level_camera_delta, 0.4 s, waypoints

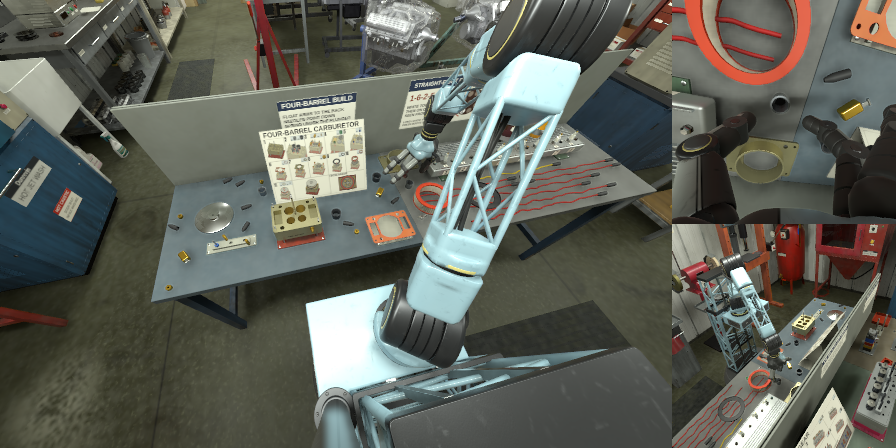R 337 698 734, -4 100 -1, -92 -4 -39, 63, tips 0 -51 176, 30 125 157, 0 36 178, -30 125 157. Base. Camera 1615, 0 83 55, 100 0 0

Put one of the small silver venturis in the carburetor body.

R500500500500500500479t500511499i500498502m500488498r500498502
